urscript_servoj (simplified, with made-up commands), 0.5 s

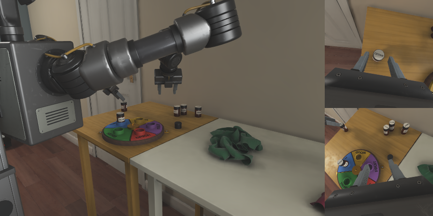R joints 124 57 -117 129 -48 -8 -54, 529 -254 1027, 53 37 -77, 57 -82 0, 55. L joints 104 30 -122 93 -35 -17 -49, 700 188 908, 61 -22 -76, -34 -94 0, 55. Torso joints 674. Camera -319 -765 1237, 81 51 -28, 53 -85 -2
right: servoj([2.1709, 0.9921, -2.0411, 2.2457, -0.8384, -0.1357, -0.9406])
right: rq_move(128)
left: servoj([1.8132, 0.5222, -2.1259, 1.6289, -0.6052, -0.2908, -0.8613])
left: rq_move(128)
set_torso([0.674])

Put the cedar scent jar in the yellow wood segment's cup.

right: servoj([2.1690, 0.9904, -2.0414, 2.2434, -0.8394, -0.1369, -0.9404])
left: servoj([1.7720, 0.5019, -2.1282, 1.5821, -0.5771, -0.2931, -0.8848])
